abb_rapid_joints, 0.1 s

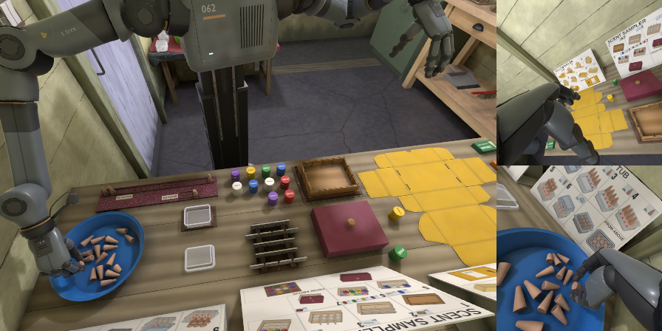R joints 7 87 -59 73 -5 16 91, 450 -586 873, -2 0 -100, 100 8 -2, 5, tips 17 30 123, 25 60 125, 6 43 70, -13 40 62. L joints -25 60 57 126 -107 92 -167, 372 420 1226, 1 0 -100, -98 -17 -1, 96, tips 17 13 122, 29 -106 123, 6 -107 125, -18 -107 121. Torso joints 788. Base. Camera 796 -207 1551, -59 21 -78, 35 94 -1
T_ROB_R: MoveAbsJ [7.2,86.8,-59.5,72.8,-4.9,16.1,91.3], vmax, fine, tool0;
T_ROB_R: g_MoveTo 4.8;
T_ROB_R: Set_thumb [16.6,30.4,123.2];
T_ROB_R: Set_index [24.7,60.0,125.0];
T_ROB_R: Set_middle [5.6,43.4,70.1];
T_ROB_R: Set_ring [-13.2,40.5,62.0];
T_ROB_L: MoveAbsJ [-25.2,59.7,56.6,126.3,-106.5,91.9,-167.0], vmax, fine, tool0;
T_ROB_L: g_MoveTo 96.0;
T_ROB_L: Set_thumb [16.9,12.6,122.0];
T_ROB_L: Set_index [29.1,-106.0,123.5];
T_ROB_L: Set_middle [5.6,-106.9,124.6];
T_ROB_L: Set_ring [-18.0,-107.0,121.0];
Set_torso [787.7];
Set_base [0.0,0.0,0.0];

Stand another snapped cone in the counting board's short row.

T_ROB_R: MoveAbsJ [-5.5,93.3,-48.3,86.9,0.2,7.4,90.6], vmax, fine, tool0;
T_ROB_R: g_MoveTo 0.8;
T_ROB_R: Set_thumb [17.5,32.9,123.4];
T_ROB_R: Set_index [24.8,57.4,124.3];
T_ROB_R: Set_middle [5.6,43.4,70.4];
T_ROB_R: Set_ring [-13.2,40.5,61.9];
